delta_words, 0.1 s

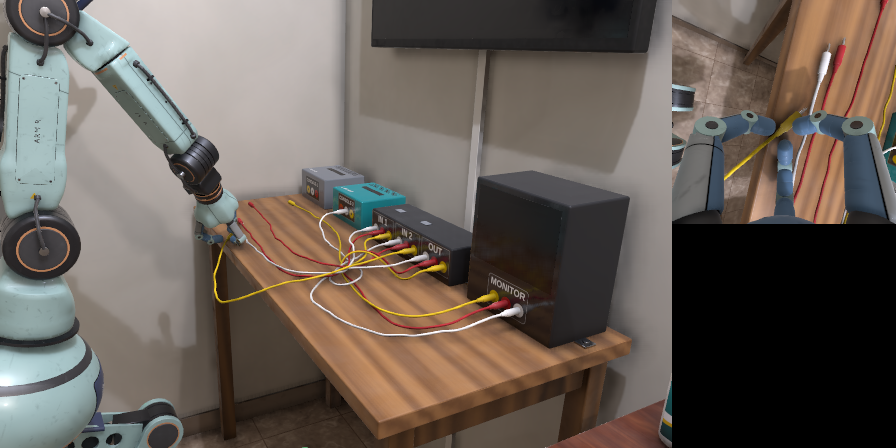R -242 429 1194, 13 83 54, 94 -27 20, 22, tips 0 -19 132, 17 9 133, -16 10 132. Base. Camera 436, 0 31 95, 100 -1 0

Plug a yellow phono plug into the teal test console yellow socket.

R right 0 tipaway 0 close 2t500503500i498499500m502498500 B500500500
